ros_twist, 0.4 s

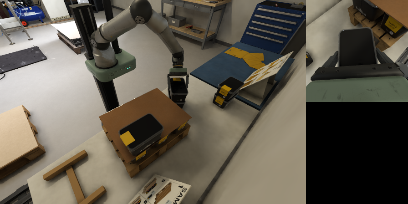R 518 245 893, 51 -44 -74, -66 -75 0, 109. Base. Camera 921 -353 1484, -51 47 -73, 68 74 0

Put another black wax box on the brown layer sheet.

twist: {linear: {x: 0.000, y: 0.000, z: 0.022}, angular: {x: 0.00, y: 0.00, z: 0.00}}
gripper: {position: 0.090}
cmd_vel: {linear: {x: 0.000, y: 0.000}, angular: {z: 0.000}}
